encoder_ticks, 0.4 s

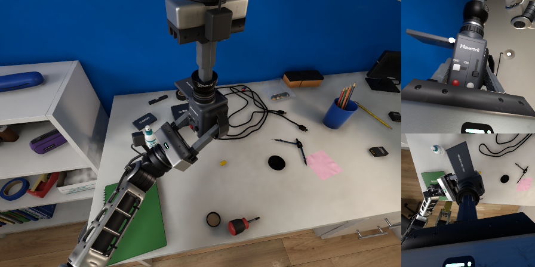R joints 104 10 -86 82 -76 98 -136, 435 12 356, -1 1 -100, 49 -87 -1, 0. L joints -4 7 -18 98 -45 43 -120, 430 9 236, 51 -72 47, -82 -58 -1, 68. Torso joints 429. Base. Head 3 50. Camera 117 4 558, 64 3 -77, 5 -100 0
3233,2166,1074,2986,1179,3168,504,0,2008,2122,1844,3164,1535,2537,683,68,429,0,0,2048,2082,2617

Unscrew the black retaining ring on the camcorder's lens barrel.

3269,2165,1029,2982,1215,3137,1039,0,2008,2122,1844,3165,1535,2537,682,57,429,0,0,2048,2082,2617
